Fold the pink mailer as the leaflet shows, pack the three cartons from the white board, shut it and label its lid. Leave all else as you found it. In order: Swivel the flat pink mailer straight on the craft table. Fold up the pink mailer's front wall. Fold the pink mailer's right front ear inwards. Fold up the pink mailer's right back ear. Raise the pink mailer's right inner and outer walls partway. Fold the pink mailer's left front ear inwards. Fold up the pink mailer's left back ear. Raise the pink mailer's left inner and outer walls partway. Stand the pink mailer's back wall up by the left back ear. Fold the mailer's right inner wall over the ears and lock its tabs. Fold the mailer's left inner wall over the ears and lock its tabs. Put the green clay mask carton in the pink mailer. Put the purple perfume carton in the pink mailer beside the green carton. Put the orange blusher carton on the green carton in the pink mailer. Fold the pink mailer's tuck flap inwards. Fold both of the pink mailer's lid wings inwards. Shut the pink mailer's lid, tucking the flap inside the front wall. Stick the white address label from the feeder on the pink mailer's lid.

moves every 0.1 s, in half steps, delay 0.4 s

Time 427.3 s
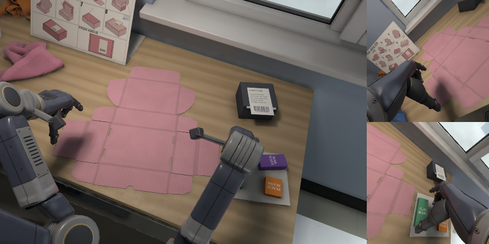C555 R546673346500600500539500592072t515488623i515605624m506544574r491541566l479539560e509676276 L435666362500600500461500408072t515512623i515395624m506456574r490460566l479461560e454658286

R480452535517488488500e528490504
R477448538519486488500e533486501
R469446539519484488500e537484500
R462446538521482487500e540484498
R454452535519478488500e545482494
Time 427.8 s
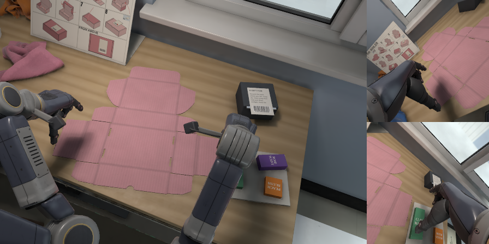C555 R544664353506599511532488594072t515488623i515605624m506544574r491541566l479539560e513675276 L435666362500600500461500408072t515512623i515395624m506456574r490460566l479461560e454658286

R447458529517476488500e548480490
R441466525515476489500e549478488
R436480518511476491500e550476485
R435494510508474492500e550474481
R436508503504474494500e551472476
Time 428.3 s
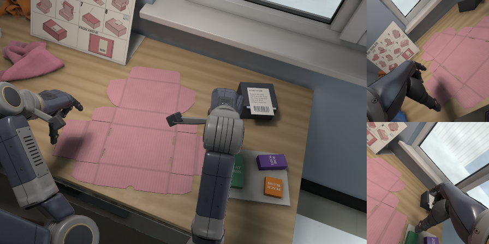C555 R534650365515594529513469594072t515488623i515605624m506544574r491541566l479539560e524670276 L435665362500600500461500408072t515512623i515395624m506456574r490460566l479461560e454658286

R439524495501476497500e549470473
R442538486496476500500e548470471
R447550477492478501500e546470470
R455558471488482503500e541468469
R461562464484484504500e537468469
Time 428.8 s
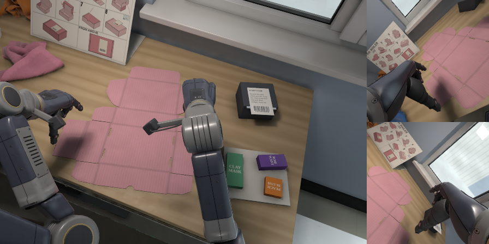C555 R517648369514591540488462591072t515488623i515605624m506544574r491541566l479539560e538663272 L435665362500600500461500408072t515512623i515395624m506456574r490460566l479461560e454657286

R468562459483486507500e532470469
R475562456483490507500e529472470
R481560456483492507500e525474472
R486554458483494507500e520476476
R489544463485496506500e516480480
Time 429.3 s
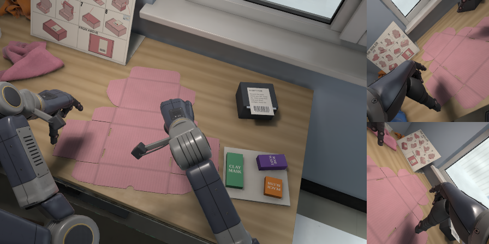C555 R504664361505595532472471591072t515488623i515605624m506544574r491541566l479539560e550654263 L435665362500600500461500408072t515512623i515395624m506456574r490460566l479461560e454657286

R491536469487498505500e513484484
R494526475491498504500e510488487
R495516483494498502500e508492492
R496508491496500502500e503496497
Re501498502
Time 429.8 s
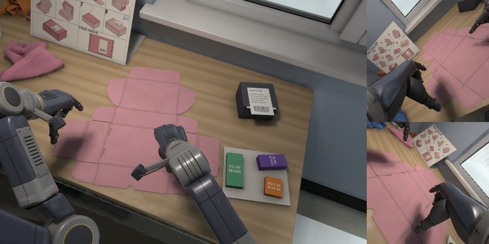C555 R500679350497598518469482593072t515488623i515605624m506544574r491541566l479539560e556648255 L435665362500600500461500408072t515512623i515395624m506456574r490460566l479461560e454657286

hold
R497498499
hold
hold
hold
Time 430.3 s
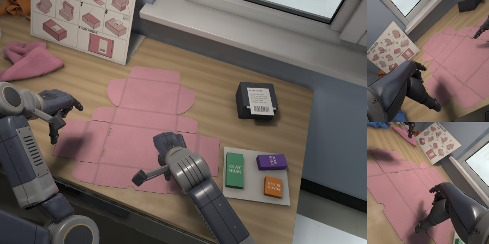C555 R500683347495599514468485594072t515488623i515605624m506544574r491541566l479539560e558646253 L435666362500600500461500408072t515512623i515395624m506456574r490460566l479461560e454657286

R497498497
hold
R497498499
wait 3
L500498500
L502494506502502499500
L507486512505502496500e498500512
L514480518508504494500e496504517
L519476524510506493500e496504521
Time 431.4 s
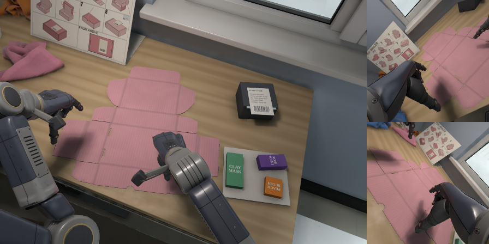C555 R500682347495599514468485594072t515488623i515605624m506544574r491541566l479539560e558646254 L435666362500600500461500408072t515512623i515395624m506456574r490460566l479461560e454658286

L524468531509506492500e495502530
L528460536511508491500e494502537
L530456539516510491500e491504541
L534452540518512490500e488504542
L536448539516514491500e485504547
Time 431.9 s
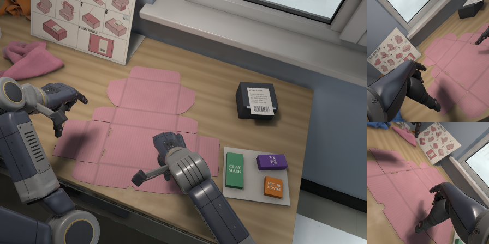C555 R500682347495599514468485594072t515488623i515605624m506544574r491541566l479539560e558646254 L439662366503600505458506409072t515512623i515395624m506456574r490460566l479461560e454658289

L538446538516514491500e481504552
L540446537517516493500e476504556
L540448533516518496500e470504558
L539454529512520497500e464504559
L537464526509520501500e458504559
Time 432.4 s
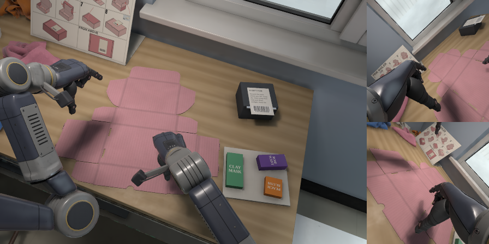C555 R500682347495599514468485594072t515488623i515605624m506544574r491541566l479539560e558646253 L449649377512598517450521416072t515512623i515395624m506456574r490460566l479461560e451658301

L535474522508520503500e453506559
L532488519505520507500e446506558
L526502515499520509500e441504555
L519518514492520512500e436502553
L509534511488518514500e430500549
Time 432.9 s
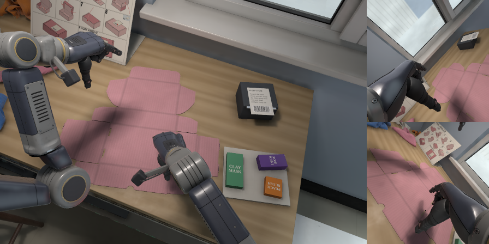C555 R500682347495599514468485594072t515488623i515605624m506544574r491541566l479539560e558646253 L461636387518595526437531429072t515512623i515395624m506456574r490460566l479461560e443659317

L499548509483514516500e427502544
L488562507479510518500e423500539
L480570504477510518500e423498533
L485562500485516515500e427496527
L501540493500528511500e434492524
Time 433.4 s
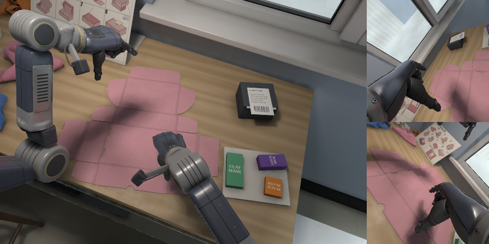C555 R499682347495599514468485594072t515488623i515605624m506544574r491541566l479539560e558646253 L467639392512597520422521441072t515512623i515395624m506456574r490460566l479461560e426660332

L516526487509538507500e441488521
L520526481510542504500e446488516
L517534478507540501500e446488512
L511540476503536501500e447488509
L504544474501530502500e450488506
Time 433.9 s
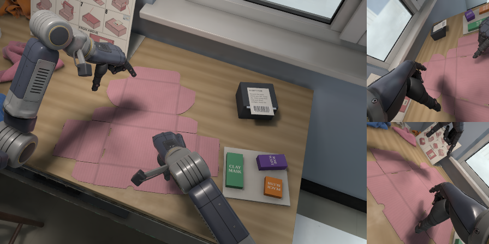C555 R499682347495599514468485594072t515488623i515605624m506544574r491541566l479539560e558646253 L465655392498600506412501453072t515512623i515395624m506456574r490460566l479461560e406659341

L500546474498526501500e452488505
L495544474496524500500e456488504
L489544474493520499500e460490502
L487544475491516499500e462490499
L486540478491514499500e469490498
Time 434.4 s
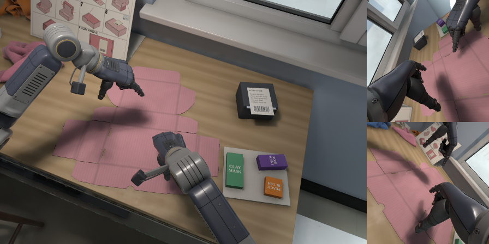C555 R499682347495599514468485594072t515488623i515605624m506544574r491541566l479539560e558646253 L469665386497599512401499487072t515512623i515395624m506456574r490460566l479461560e391656344

L487536479493512499500e471492499
L488532481493508499500e475494498
L488524483493506499500e480494498
L489520485496504500500e484494498
L492516491496502500500e488496498
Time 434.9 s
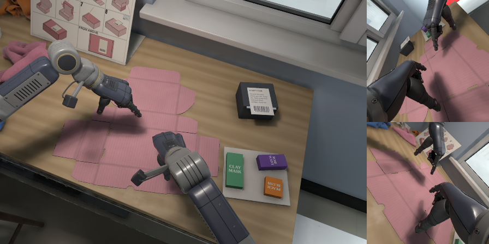C555 R499682347495599514468485594072t515488623i515605624m506544574r491541566l479539560e558646253 L466678380499600506400499505072t515512623i515395624m506456574r490460566l479461560e379653344

L495508493e496496500
L496504495
L498500496500502500500
hold
hold
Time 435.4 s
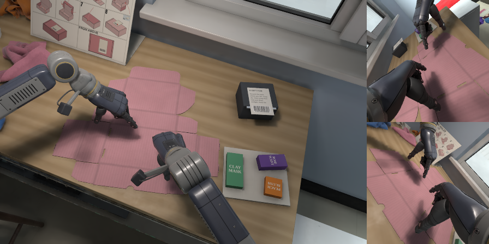C555 R499682347495599514468485594072t515488623i515605624m506544574r491541566l479539560e558646253 L464685376500600501401500511072t515512623i515395624m506456574r490460566l479461560e374652343

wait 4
L498498496
hold
hold
hold
R499504498t500507502i500488502 L499500498
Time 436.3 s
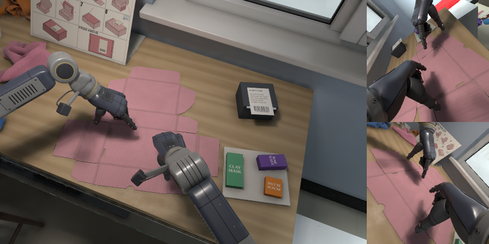C555 R499682347495599514468485594072t515488623i515605624m506544574r491541566l479539560e558646253 L463685375500600500401500511072t515512623i515395624m506456574r490460566l479461560e374652343

R499508498t500512501i500483499 L499502498
R499510498t500511501i500485497 L499504498
R499510498t500510499i500488489 L499504498
R499510498t500509495i501489484
R499510498t500511488i500492488 L497502499
R499510498t500512483i500497492 L497504499
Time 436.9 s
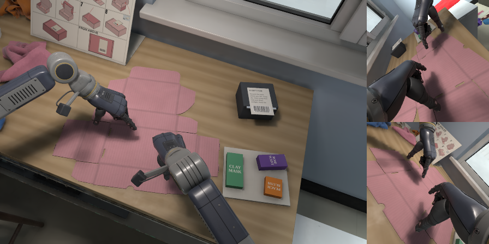C555 R499683347495599514468485594061t515493625i515594625m506544574r491541566l479539560e557647253 L463685375500600500401500511072t515512623i515395624m506456574r490460566l479461560e373652343

R499510498t500508489i499501500 L499504498
R499512498t500506500i501493497m500500499r500500499l500500499 L500502500
R499512498t500500501i500499499m500499500r499500500 L499502498
R499510498t500503498i500497499m500500499r500500499 L499502498
R499508498t500500495i499503501m500500501r499500500 L499504498
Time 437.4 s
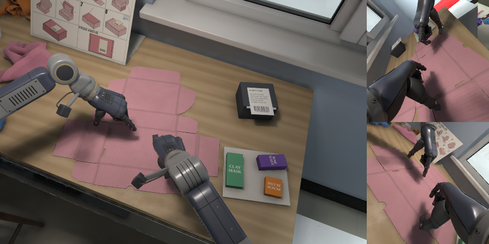C555 R499686347495599514468485594034t516512614i516578609m506544574r491541566l479539560e557648252 L463687375500600500401500511072t515512623i515395624m506456574r490460566l479461560e373653342

R499510498 L499504498
R499510498i500502500r500500501l500500501 L499504498
R499510498
R499510498 L499502498
hold
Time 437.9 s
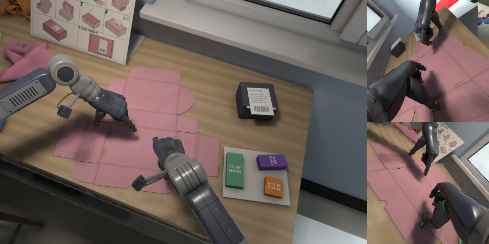C555 R499690347495599514468485594027t516517609i516576607m506544574r490540566l479539559e556650252 L463688375500600500401500511072t515512623i515395624m506456574r490460566l479461560e373653342

hold
hold
R498520501 L497524499
R496540502 L496546500
R496544502 L498546501
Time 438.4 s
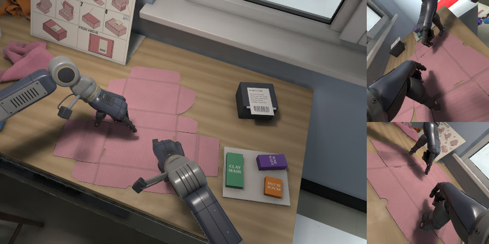C555 R499692346495599514468485594029t516516607i516578608m506544575r490540566l479539560e555651251 L463689375500600500401500511072t515512623i515395624m506456574r490460566l479461560e374653342

R500536500 L500536500
R499522498 L499522498
R498508496 L499512498
R496510495500502500500e499504498 L499510498500502500500e499498503
R493508490500506500500t501499500 L498508496500506500500
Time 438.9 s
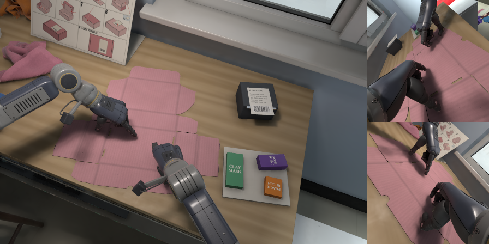C555 R499699347495599514468486594029t516516607i516578608m506544575r490540566l479539560e553654250 L463696376500600500401500511072t515512623i515395624m506456574r490460566l479461560e374657339

R487508479500510500500t502498500 L497508493498510501500
R480508469501514502500t504497500 L495508489498514501500t500498501
R474508463501518502500 L496508484500518500500
R470508461498520501500t505495501 L495508483500522500500i502501501
R469508459498522501500t506494501 L495508483500524500500i503501501
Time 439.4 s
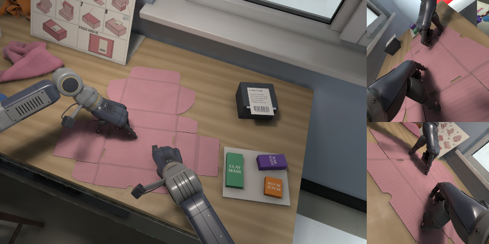C555 R499701346496599514470485594027t513519606i516578608m506544575r490540566l479539560e552656249 L463699375500600500401500513073t515513623i514395624m506456574r490460566l479461560e374657339

R470508461500522500500t506493501 L497508482498522501500t501497501i503502501
R472506464500520500500 L497508482498520501500t502496501
R476508469501518502500t505493501 L497508484498518501500i503503501
R483504481503514501500t501497500 L498506486498514501500t503495502
R487502486500508500500 L499508487498508501500t503494503i504503502
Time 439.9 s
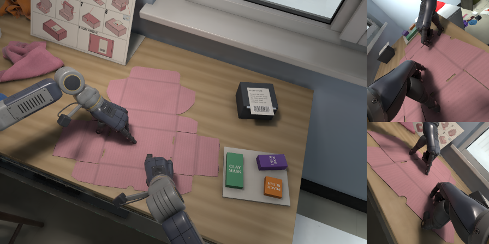C555 R493701337498599514486486598026t514520606i516578608m506544575r490540566l479539560e542667241 L462699372500600501404500529074t514514622i514393623m506456574r490460566l479461560e375656340

R492492486t500498500 L499510492i504503502
R491482484 L499514494t503493502
R473480472500498500500t499501499 L499518494t503492502i503504501
R452488459500494500500t498502499 L497520493t503491502i503504501
R448498455 L497522493t503490503
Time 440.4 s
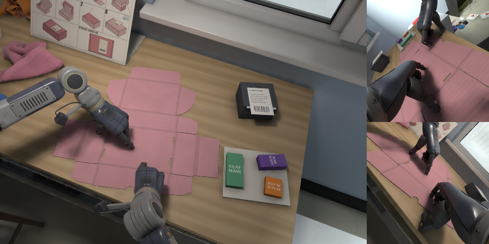C555 R488702331500599514499486599030t518515607i516578608m506544575r490540566l479539560e534672236 L462699370501600500409500541075t514515622i514393623m506456574r490460566l479461560e377656341

R457506460 Lt504490503i503505502
R477504477 Li503508503
R492502492 Lt504489503i503510503
Lt504489504i503511504
Lt504488504i503513504
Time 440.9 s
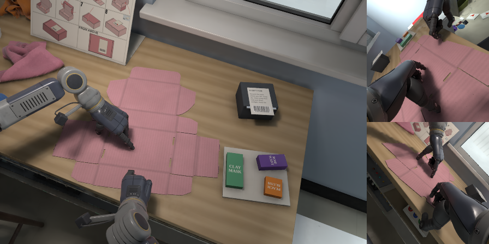C555 R479699323500599515497485599030t516516607i516578608m506544575r490540566l479539560e534672235 L462699370500600501409500541075t514515622i515392622m506456574r490460566l479461560e377656341

L499522492499502503500t504487504i503514504
L497522493t504486504i502515504
R503500501 Lt504485505
hold
Lt504484505
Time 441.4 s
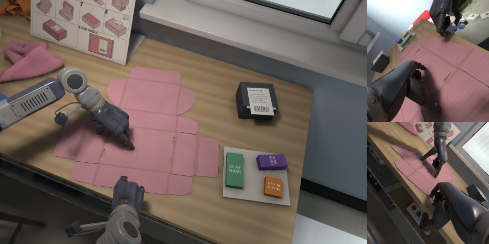C555 R475699319500599515497485599029t516516607i516578608m506544575r490540566l479539560e534672236 L462699370501600500409501541076t515516622i515394623m506456574r490460566l479461560e377656341

R502500499 Lt504483505
Lt504482505
R500500500 Li503514504
Lt504481505
L497522493499502503500
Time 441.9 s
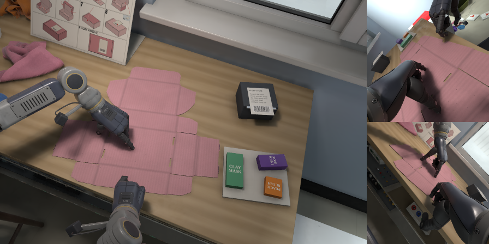C555 R476700320500599515497485599029t516516607i516578608m506544575r490540566l479539560e534672235 L463699370501600500409501541075t515516622i515395624m506456574r490460566l479461560e377656341

Lt505481505
Lt505480505
hold
Lt505479505
Lt504479505
Lt504478505
hold
R505498502t499496504i499504505
R530480524t499492511i499511516 L499516492t505478505
R559464547497498499500t499487517i499510517 L499510492
R578470560491494499500t499490513 L498504494t504479504
R588482569487492499500t501495506i500503503 L498500494t503483503
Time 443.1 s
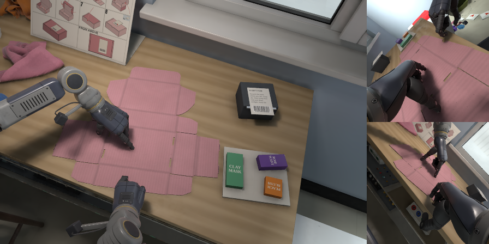C555 R476700320500599515497485599029t516516607i516578608m506544575r490540566l479539560e534672235 L462699370501600501409501542074t515514622i515394624m506456574r490460566l479461560e377656341

R592486574486492497500t501498502e543470560 L498498494t502488502e497494503
R594486573486492497500t502499501e559450566 L497494497t501494501i500505501
R594486573487492499500e556442565 L489492505498498496500t500499500i499502500
R592486574487492499500t499500500e547440565 L479492511497498493500t500505499i499499499
R591486572486490497500e537438567 L471494514497498493500t498513497i498490497
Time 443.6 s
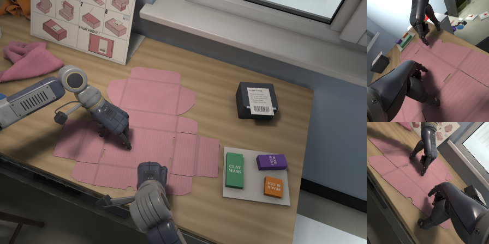C555 R492694332500600508493492599049t515503624i515589625m506544575r490540566l479539560e536672241 L462698369500600500409500542056t517501626i517403626m506456574r490460566l479461560e377655342

R591488572486490497500e527438569 L470494517497496493500t497514497i498488497
R591490572486492497500e516440574 L472494516497496493500t498512497i499489497
R588494569486492497500e505444574 L476496515498498494500
R567518556489494500500e492464562 L486502508
R543542540494496501500 L494506502
